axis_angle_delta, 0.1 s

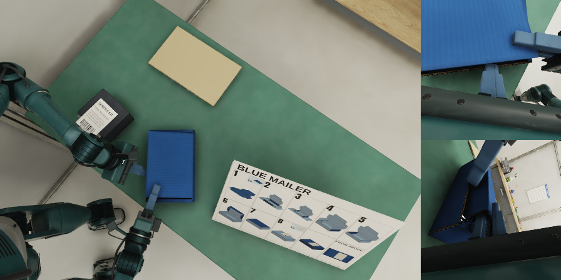R 420 143 82, 48 87 -9, 19 0 98, 7. L 389 200 73, 46 -28 -85, -50 -86 1, 0. Base. Camera 559 43 1058, 4 21 -98, 98 -20 0

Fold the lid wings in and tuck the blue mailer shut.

right position: -0.4 0.2 -0.3; rotation: -0.40 -0.30 0.87 0.9; gripper: 0.4
left position: 0.1 -0.2 0.2; rotation: -0.57 -0.78 -0.28 0.7; gripper: 0.0
base: 0.0 0.0 0.0
